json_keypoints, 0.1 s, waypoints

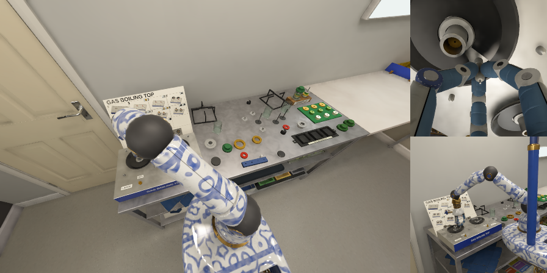R 488 307 968, 2 -4 -100, 43 -90 4, 5, tips 0 -9 145, 9 6 145, -10 6 145. Base. Camera 11 127 1595, 61 -19 -77, -31 -95 0
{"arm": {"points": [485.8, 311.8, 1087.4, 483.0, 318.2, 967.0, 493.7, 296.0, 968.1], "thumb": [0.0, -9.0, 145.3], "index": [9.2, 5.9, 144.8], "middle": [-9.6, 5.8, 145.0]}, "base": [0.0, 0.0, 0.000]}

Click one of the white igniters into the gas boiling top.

{"arm": {"points": [486.1, 311.2, 1085.2, 483.7, 315.3, 964.8, 492.4, 297.3, 965.7], "thumb": [0.0, 2.3, 139.2], "index": [-4.8, -3.0, 136.2], "middle": [4.6, -3.2, 136.4]}, "base": [0.0, 0.3, 0.000]}
